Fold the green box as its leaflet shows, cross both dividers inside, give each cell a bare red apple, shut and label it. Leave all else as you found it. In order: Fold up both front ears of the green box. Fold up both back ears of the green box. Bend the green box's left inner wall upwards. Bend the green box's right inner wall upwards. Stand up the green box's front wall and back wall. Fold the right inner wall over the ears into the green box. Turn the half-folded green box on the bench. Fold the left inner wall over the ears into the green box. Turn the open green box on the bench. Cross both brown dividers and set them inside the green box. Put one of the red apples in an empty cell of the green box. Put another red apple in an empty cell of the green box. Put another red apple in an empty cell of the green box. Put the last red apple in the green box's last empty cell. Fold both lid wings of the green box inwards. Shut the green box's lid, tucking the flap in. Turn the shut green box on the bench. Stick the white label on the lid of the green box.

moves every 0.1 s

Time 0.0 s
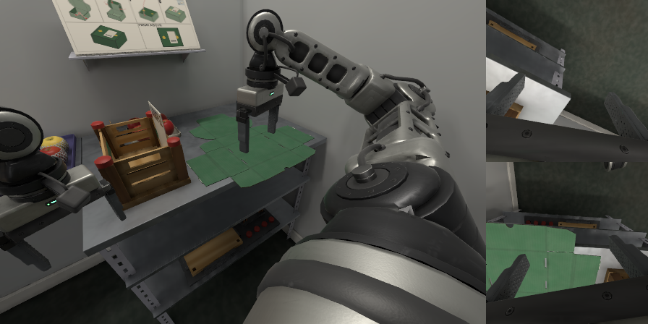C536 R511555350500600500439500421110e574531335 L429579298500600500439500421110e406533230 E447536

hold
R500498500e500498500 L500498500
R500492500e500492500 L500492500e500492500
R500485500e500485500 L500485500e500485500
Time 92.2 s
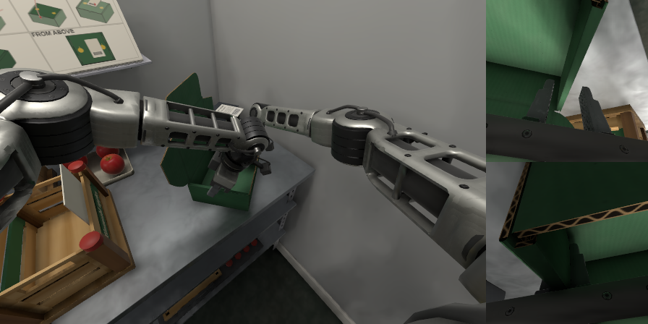C544 R490619378454588510479500402009e552549315 L480601329454589509480500402036e445525295 E489545

R505500494500510500500e521489502 L499448499508488496500
R507500492500513501500 L498450497509485495500
R507500490500513501500 L496454495509484495500
R507500488500514500500 L493459493509484494500
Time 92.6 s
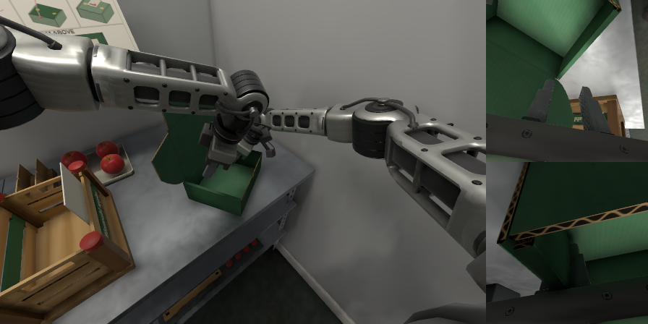C544 R493620375456588517463500407009e561544316 L479580328458590512500514401036e438513293 E489545

R507500487500515500500 L491463492509484494500
R507500486500516500500 L488467491509484495500
R508500484500517500500 L486471489509484495500
R507500483500517500500 L482475488509484495500
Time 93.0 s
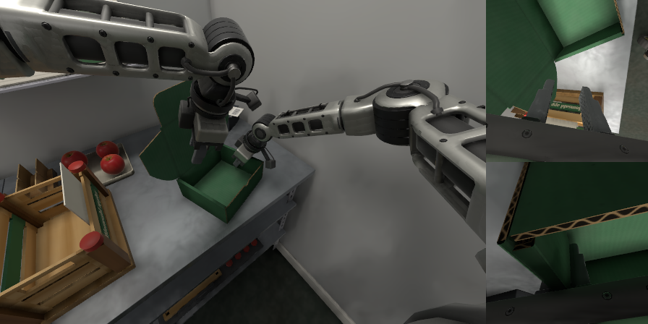C544 R496620369462588527443500418009e567536316 L474565324463592516525526407036e428504288 E489545

R507500482500517500500e508486499 L479479488509484495497
R506501481500517500500e510497498 L476482487508484495500
R506501481500518500500e512503497 L473484486508484495500
R506500481500518500500 L470487486508483495500
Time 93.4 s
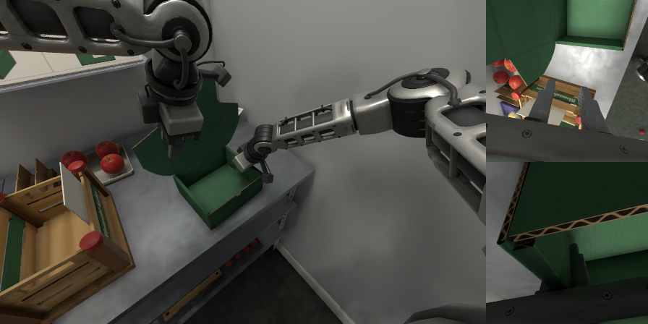C544 R499620360470588536424500435009e571533315 L464557318466592519548535420033e416499281 E489545

R504500480500517500500 L467490486508483494500
R504500480500517500500 L464492486508484494500e465496473
R503500481500516500500 L462494487508484495500
R502500481500515500500 L460496487508483495500
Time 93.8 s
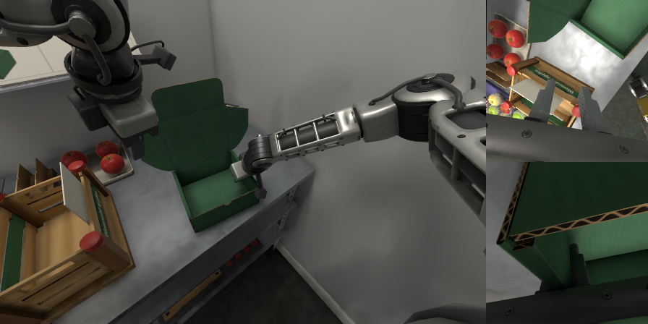C544 R500619352479588542411500455009e573535315 L449553312469592523569538439033e400497270 E489545

R501501482500515500500 L457498487508483495500
R501500483500514500500 L455500488508484495500
R501500484500511500523 L454502489508484495500
R500500490500507500500 L454503491508483495500
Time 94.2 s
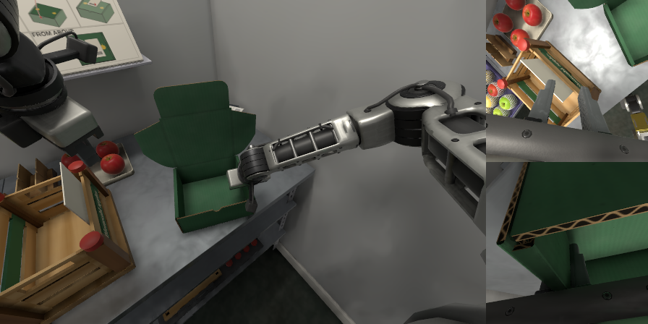C544 R501619344488588545404500474009e572538315 L430553307471592527585538463033e385503254 E489545

R500496497500502500527 L454504492508483496497e475518460
R500482500500500500500e502486501 L453505493508484496500e479519459
R500466500e506477500 L453506494508484495500
R500455500e508472498 L453507496509484495500
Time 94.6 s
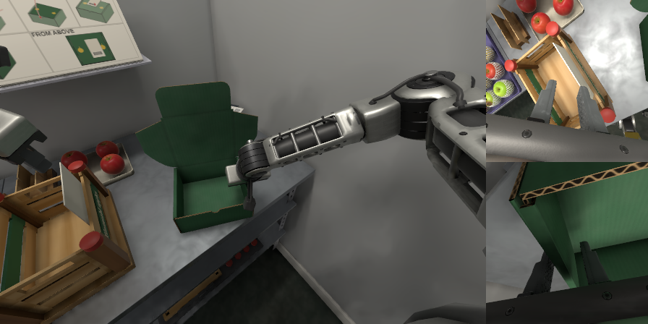C544 R501612343488588546403500476036e572533315 L410555304470590531593534489030e375512236 E489545

R500451500e509470497 L454508498509483495500
R500449500 L456510500509483495500e493522469
R498449499 L457509501509484496500
R492456496498500501500 L459510503509484496500
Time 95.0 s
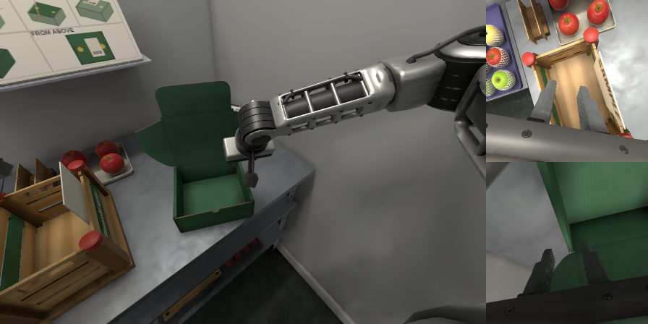C544 R500590343488588546403500476036e576520314 L390558304469588535595527517030e372521223 E489545

R486467492495501504500 L461512504509484495500
R484479492491501508500 L464512506510484495500
R485489492488501510500 L467512507510484496500
R484493491487502512500 L470512509510485496500
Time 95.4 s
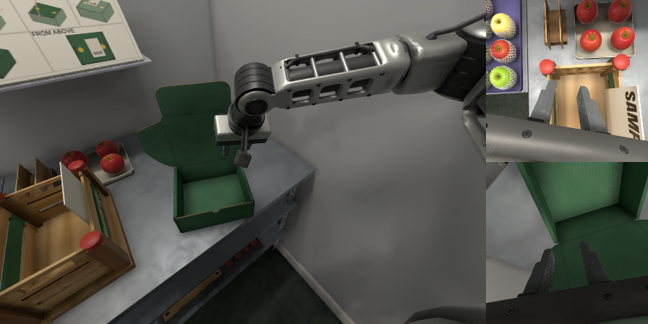C544 R494579340480591535403487477036e576517313 L375563306466585540589516542030e372526216 E489545

R482493489486502512500 L473513511510485495497
R479492488486502512500 L475513511511485495497
R480493489487501512500 L479511510510486496500
R487495493492501508500 L488507506506491498500
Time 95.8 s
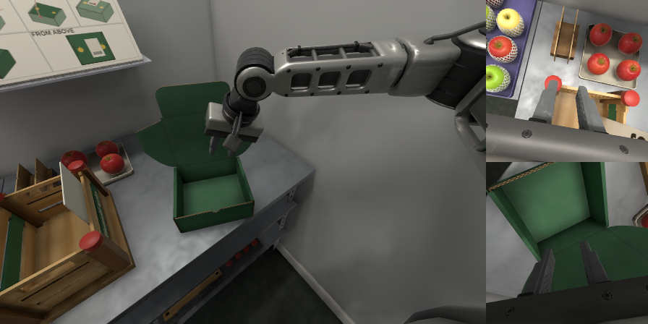C544 R486576335464592517407466485036e577521313 L364569311463582544578502562027e372528215 E489545

hold
hold
L500500500500500500500
L500500500
hold
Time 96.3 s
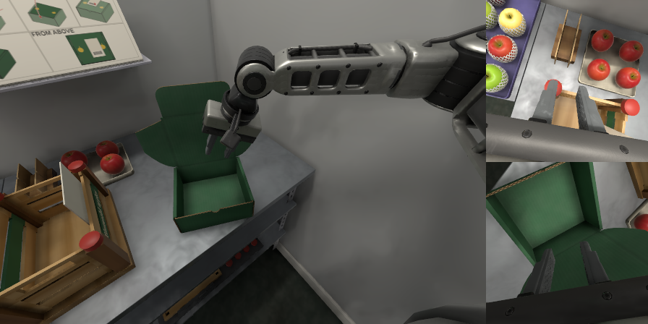C544 R485576334462591515408464486036e577521313 L363569311462581545576500565027e372528215 E489545

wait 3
R501500499 L500500499
hold
R500500499
hold
hold
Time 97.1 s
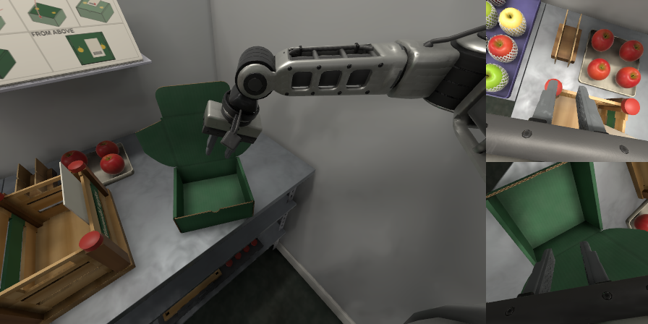C544 R485576334462591515408464486036e577521313 L363569311462581545576500564027e372528215 E489545

B500500499
B500500490
B500500473
R501500501 L501500501 B500500456
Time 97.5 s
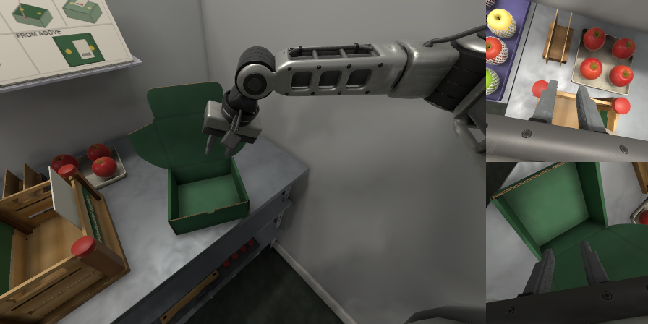C544 R485576334462591515408464486036e576521315 L363570311462581545576500564027e372528213 E489545

R502500501 L502499502 B500500444
B500500438
B500500440
B500500449
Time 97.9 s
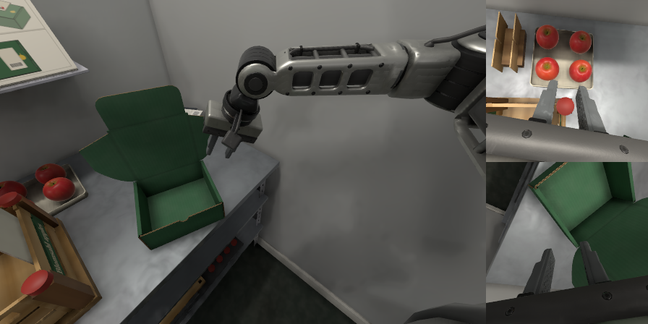C544 R485576334462591515408464486036e575521315 L363569311462581545576500564027e372528213 E489545

B500500464
L499501499 B500500483
hold
R499500499 L498500498
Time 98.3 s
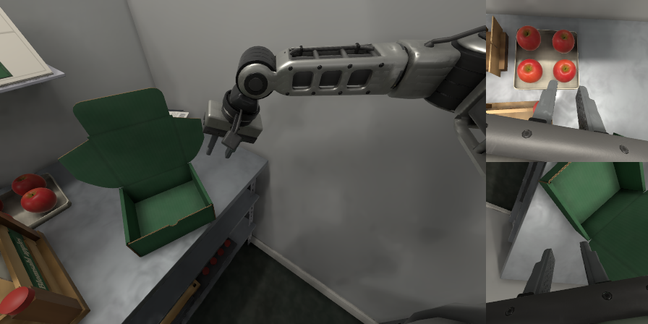C544 R485576334462591515408464486036e578521313 L363569311462581545576500565027e372528216 E489545

R499500500
hold
hold
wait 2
E514501
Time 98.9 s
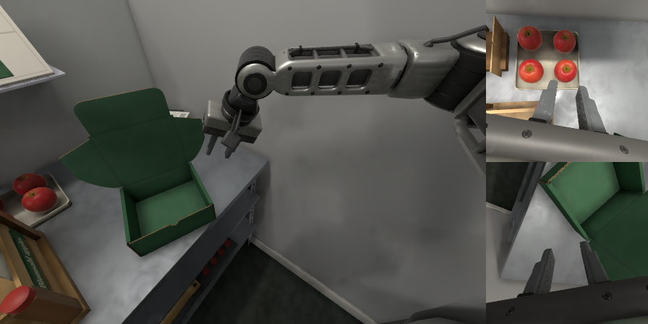C544 R485576334462591515408464486036e577521313 L363569311462581545576500564027e372528215 E489545

E541502
E570503
E586504
E580504
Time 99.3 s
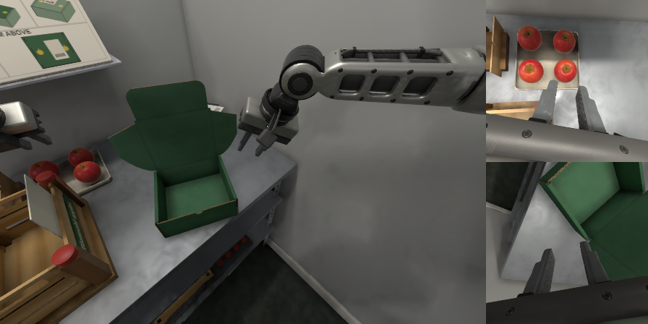C545 R510575335466591524407464508036e594521294 L385569341473581552589500545027e372528245 E502545

E554503
hold
hold
hold
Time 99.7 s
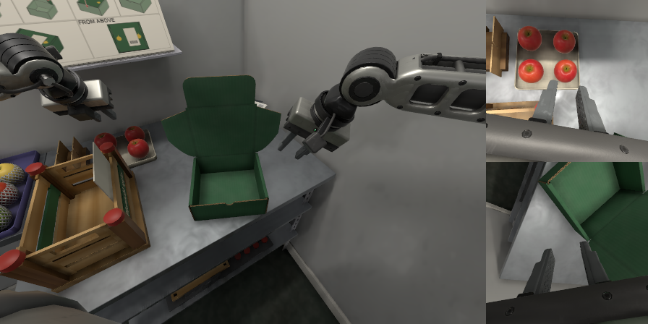C546 R529575332471591529410464525036e605521276 L408569360483581556596500528027e377528269 E512546

hold
hold
hold
R490495500497501507500 L481506495498497499500
R481490500495502514500 L462513489497494499500
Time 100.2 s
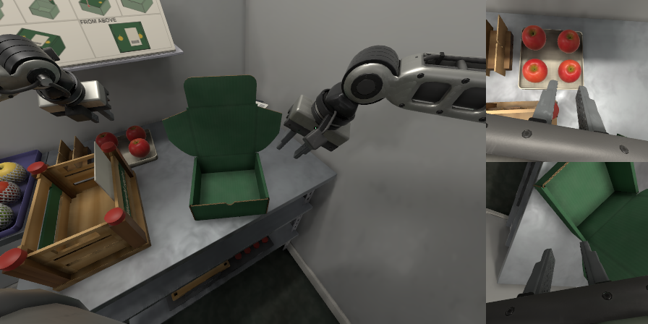C546 R526574332465590527413458527036e605521275 L403570359482582554595500531027e376528268 E513546

R477489500494503517500 L454517486496493499500
R477489500494503517497 L457518487496493498500
R478489501494503517500 L466523488494491497500
R477488500494503517500 L474529489491489496500
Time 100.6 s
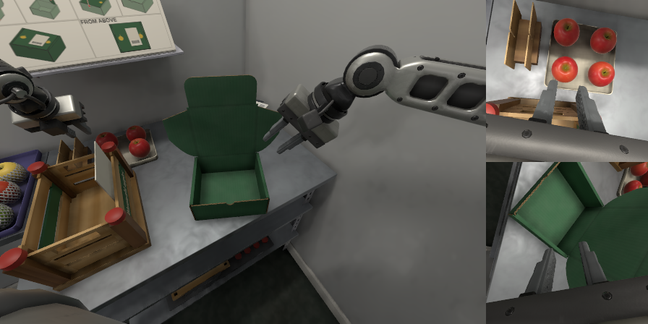C546 R517569332445581522427441535033e605526276 L386580354480587546591499542027e374532260 E513546

R478488500494503517500 L484533491489488495500
R478488500493503516500 L490533493489488494500
R478487500493503516500 L489530496491489494500
R478486500494503517500 L484525500493492496500
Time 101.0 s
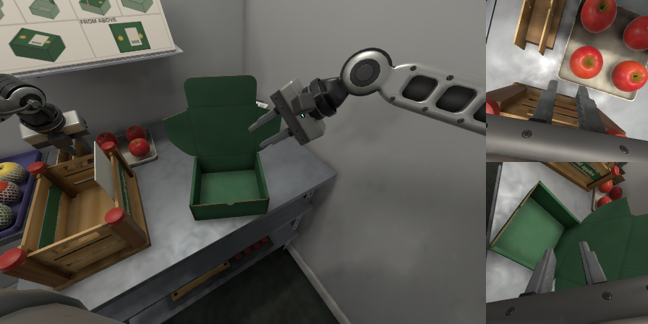C546 R507563332428567517445429544033e603532277 L380593351481594529582499557027e376531265 E513546

R478486500494503517500e497511502 L478516505498497499500
R479486500493503517500 L474509509502502502500
R479485500493503517500 L471504510504505503500
R479485499493503517500 L471501511504505503500
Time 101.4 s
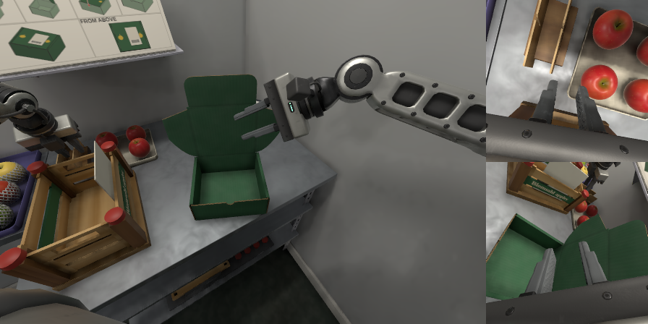C546 R498557332414549515466423554033e601537278 L369596355480593531584500554027e376530267 E513546

R479484499493502516500 L471500512504504503500
R480485499494502515500 L473500511504504503500
R487491500496501510500 L483500507
hold
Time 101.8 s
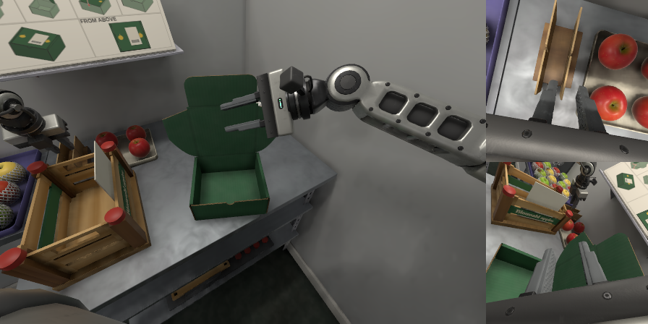C546 R491552331407534514481423561033e598544279 L360597359479591536586500550027e377530268 E513546

L500500500501500500500
R501500500 L500500499
hold
L500502501
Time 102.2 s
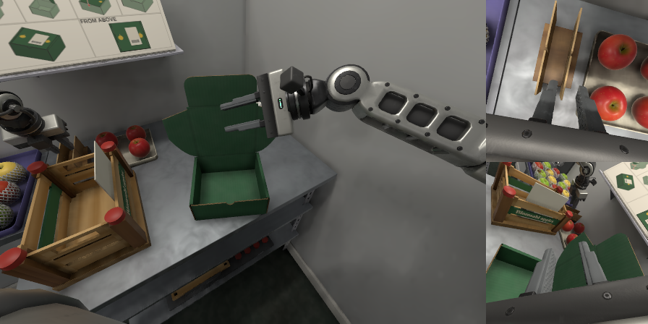C546 R491552331407534514481423561033e598544279 L360597358479591537586500550027e377530268 E513546

L498511503
L496521505
L496525506e505498516
L497523506e506499516
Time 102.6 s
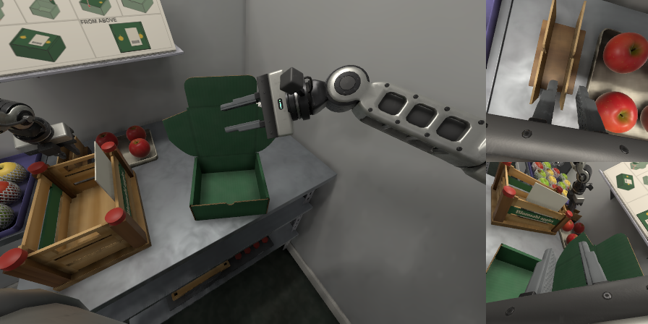C546 R491552331407534514481423560033e598545279 L359606361479591537586500550027e378531272 E513546

L497521504e505501514
L498519503
L499512501
L500504500
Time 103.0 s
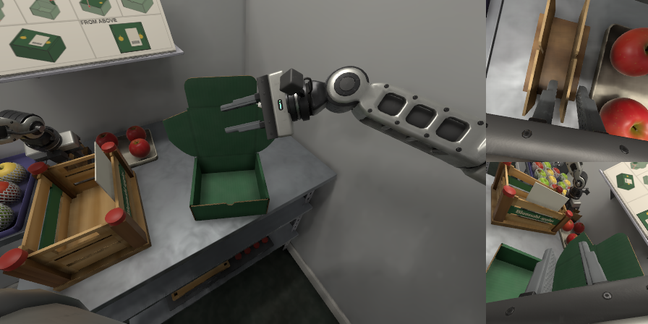C546 R491552331407534514481423560033e598544279 L358612361479591537586500550027e380532277 E513546

hold
L500499500500500500473
hold
L500500500
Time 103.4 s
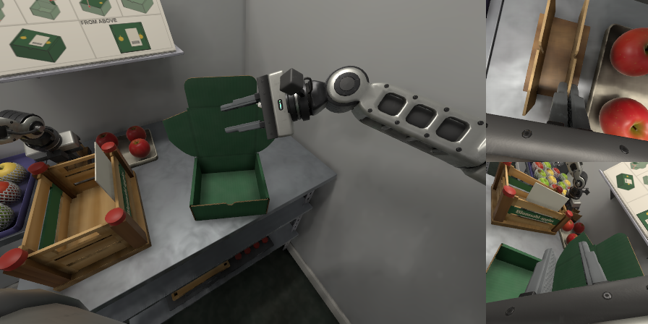C546 R491552331407534514481423560033e598544279 L358612361479591537586500550002e380532277 E513546

hold
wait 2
R495496500499501503500 L500494500
R491493500497501507500 L500488500
R489492499497501509500 L500482500
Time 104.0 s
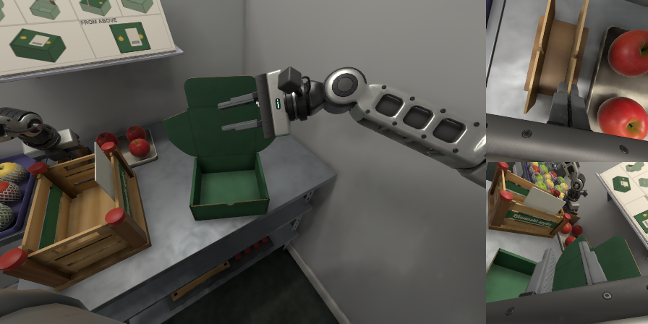C546 R490551331406530514485423562033e597546280 L358610362479591537586500550002e380531276 E513546

R490492500497501509500 L501480501500499501500
R490491500496500508500 L508486507501495506500
R490491500496500508500 L514493512503491511500
R490492500497501508500 L518491507505491514500
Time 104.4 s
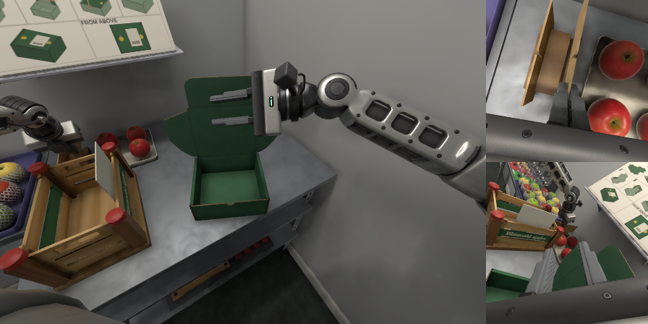C546 R485547331403519513495425566033e594551280 L361604364469588537583506556002e380530276 E513546

R490492500497501508500 L518484497506493514500
R490491499496500509500 L516477485506497513500
R490492499496500509500 L516472479505499511500
R491491500497501508500 L518468480506500506500
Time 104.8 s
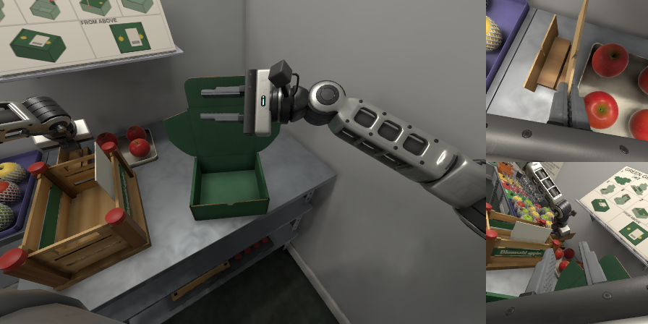C546 R481544331401507513504429570033e591556280 L369595359451577541577516562002e377530270 E513546

R491491500497501508500 L522465484507499500500
R490491500496500508500 L526463489507499493500
R491492500496500509500 L529461493507499487500
R491492500497500509500 L532460494507499485500
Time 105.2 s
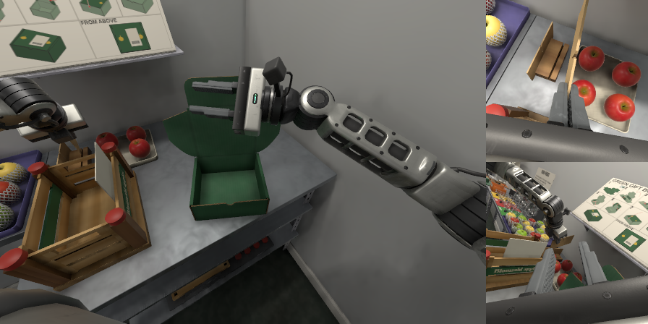C546 R477540331401495513513434574033e586561281 L380579354456575549577503564002e375531261 E513546

R491492500497500508500 L534461493506498486500
L532466493503498485500e501502499
R498498500 L530472493500498482500e500501501
R500499500500500500500 L533474491499498481500e501499503
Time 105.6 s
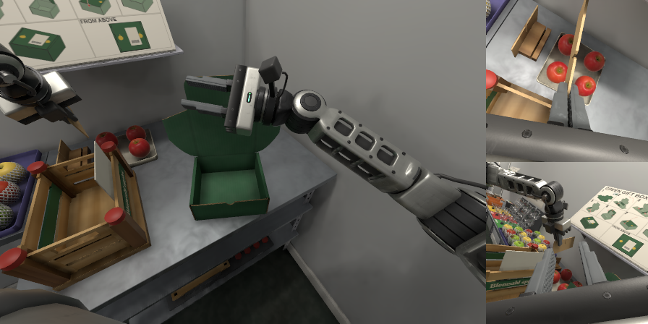C546 R474537331402489514518437576033e583563281 L393563351473581552573482566002e374532259 E513546

L537474488498498481500e501496505
L540475487498498481500e501496506
L541476487499497481500
L541479487498497481500
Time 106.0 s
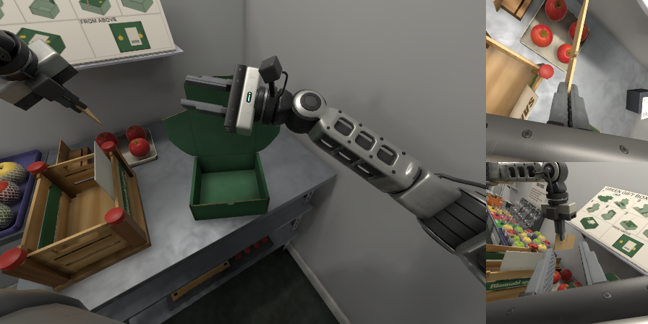C546 R474537331402489514518437576033e583564281 L410552345495586550563464569002e375530261 E513546

L541482487498498481500
L541484487499498481500
L540484487499498481500
L540485487498498481500
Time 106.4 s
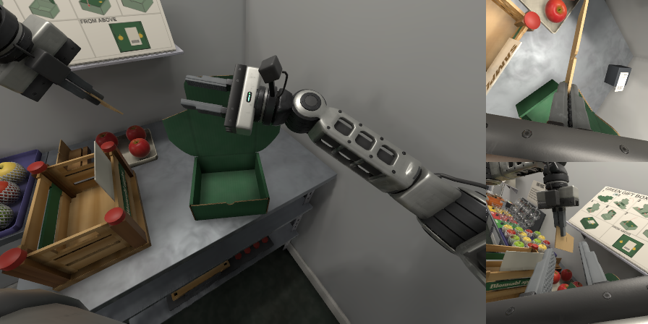C546 R474537331402489514518437576033e583563281 L427545339517586549548450572002e375528263 E513546

L540484488498498481500
L541482488499498482500
L541480487499498482500
L541478487499498481500
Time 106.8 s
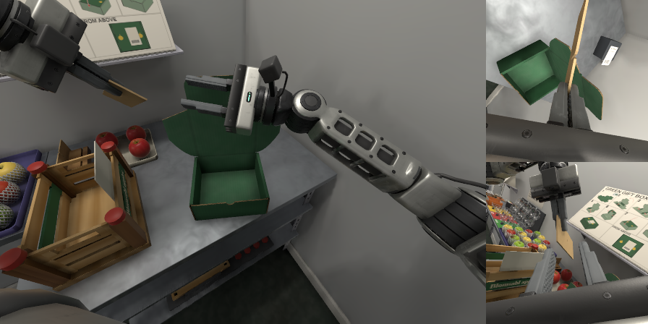C546 R474537331402489514518437576033e583563281 L445537334538579548530440574002e376527265 E513546

L537478488499498482500
L523486492499498489500
L508495497
L500499500500500499500
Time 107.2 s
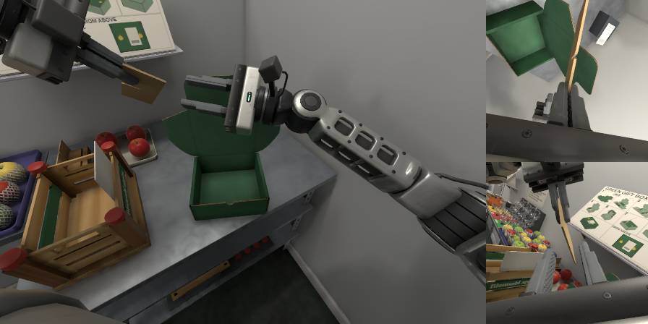C546 R474537331402489514518437576033e583563281 L455531330550572548518437576002e376525267 E513546

L499500501
hold
hold
hold
R486499502
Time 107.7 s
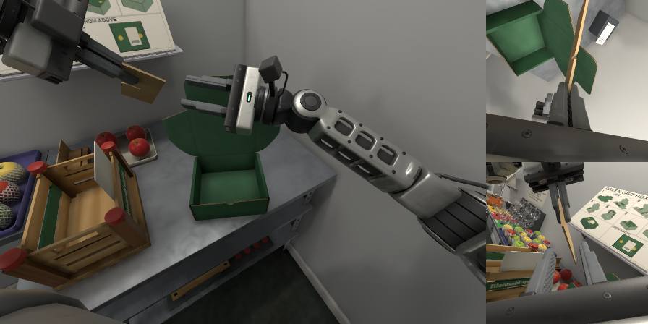C546 R474537331402489514518437576033e583563281 L455531331550572548518437576002e376525266 E513546

R472497504
R469496504
R474497503
R478497503
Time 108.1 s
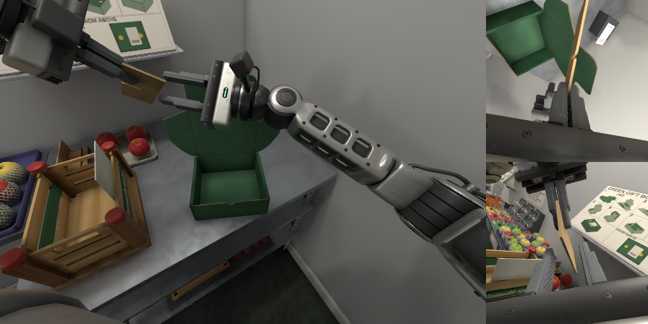C546 R463536333402489513518437576033e574562285 L455531331550572548518437576002e376525266 E513546

R481498503
R488499502
R496499500
hold
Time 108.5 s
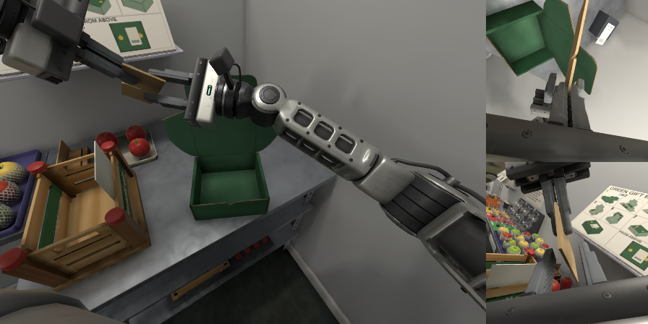C546 R457535333402489513518437576033e569561286 L455531331550572548518437576002e376525266 E513546

R501500500500500500467
hold
hold
hold
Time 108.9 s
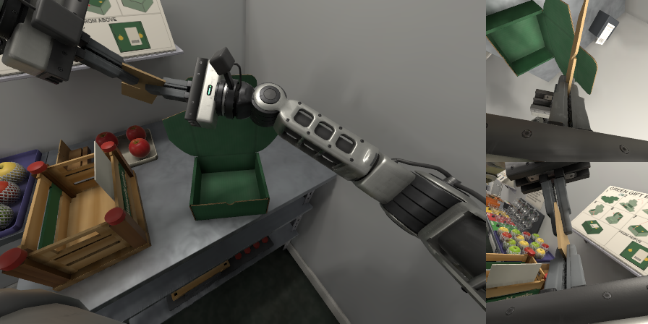C546 R458535333402489513517437576002e569561286 L455531331550572548518437576002e376525266 E513546

hold
hold
L500500500500500500526
hold
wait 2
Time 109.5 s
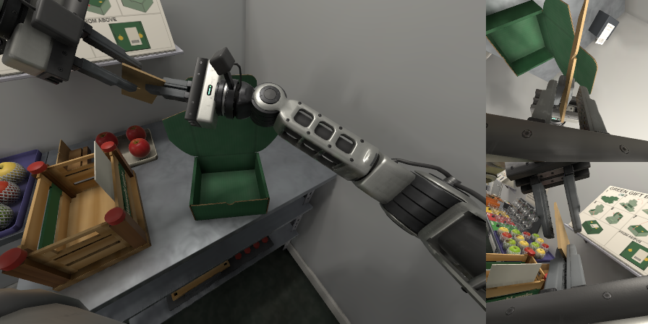C546 R458535333402489513517437576002e569561286 L455531331550572548518437576028e376525266 E513546

L495493495
L487481487
R504502498503498498500 L475486489501500503500
R513508494508495494500 L462507501503501508500
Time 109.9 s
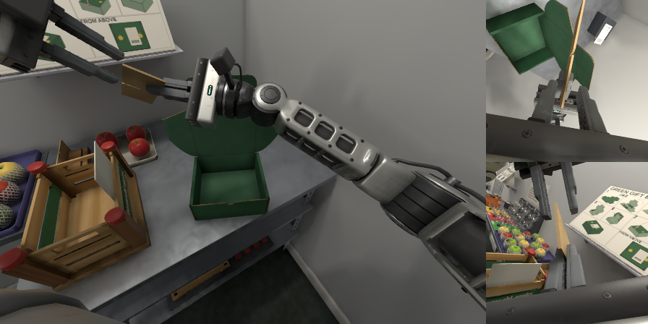C546 R458535333401489513517437575002e569561286 L451526327550572548518437575028e375527263 E513546

R520512492512492491500 L455525511504501511500
R521512491514491490500 L453531513504500512500
R520512491514491491500 L452530513505500513500
R519512491514491492500e512495499 L452530513505500513500e499515479
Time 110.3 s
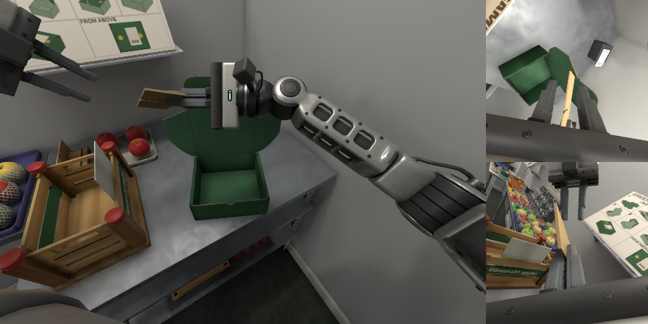C546 R467541329400502500498421562002e575560285 L430538332537576553530436571028e373533253 E513546

R519512492515491493500e511495499 L453529513505500513500
R519512493515491494500 L453529513505501513500
R519512494515491494500 L452529513505501513500
R518512495515491494500 L452529513505500513500
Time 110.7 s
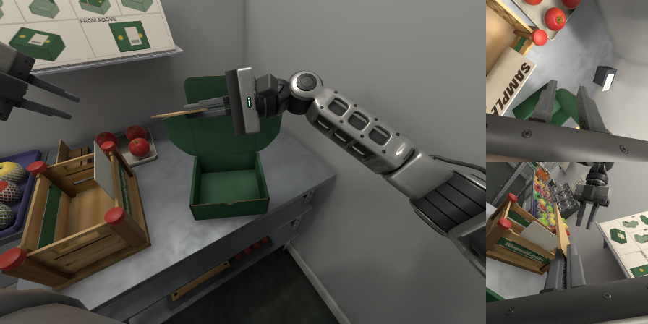C546 R475546326402513488483411542002e579558285 L409550338523578558543438566028e373538245 E513546

R517511497516491495500 L453530512502501512500
R517511497516491495500 L455530510498502510500e500501496
R516512498515491495500 L455531510496503508500e500500502
R516512499515491495500 L455531510495504508500e500499508
